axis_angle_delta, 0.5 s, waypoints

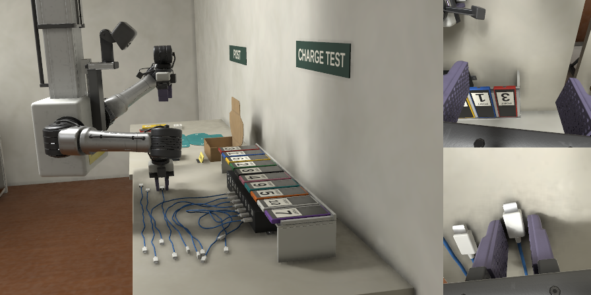R 327 29 16, -2 11 -99, 98 22 0, 25. L 330 207 347, 0 0 -100, 0 100 0, 94. Base. Camera 685 -1866 613, -6 97 -23, 100 5 -3

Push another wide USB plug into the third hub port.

right position: 0.0 0.0 0.0; gripper: 0.0
left position: 0.0 0.0 0.0
base: 0.0 0.0 0.0
